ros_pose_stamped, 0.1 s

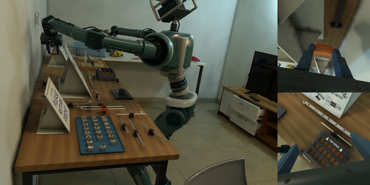R 606 -243 213, -2 64 -77, 100 3 1, 110. L 641 300 255, 30 -50 -82, 86 52 0, 39. Base. Camera -353 1438 509, 34 -89 -30, -92 -39 11
right_pose: {position: {x: 0.6064, y: -0.2427, z: 0.2130}, orientation: {x: -0.654, y: -0.677, z: -0.237, w: 0.241}}
right_gripper: {position: 0.1100}
left_pose: {position: {x: 0.6405, y: 0.3002, z: 0.2549}, orientation: {x: 0.468, y: 0.830, z: -0.150, w: 0.264}}
left_gripper: {position: 0.0386}
base: {forward: 0.0000, left: 0.0000, turn_left: 0.000}

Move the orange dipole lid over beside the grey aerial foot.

right_pose: {position: {x: 0.6064, y: -0.2427, z: 0.2134}, orientation: {x: -0.654, y: -0.677, z: -0.237, w: 0.241}}
left_pose: {position: {x: 0.6187, y: 0.2825, z: 0.3009}, orientation: {x: 0.479, y: 0.824, z: -0.153, w: 0.262}}
left_gripper: {position: 0.0286}
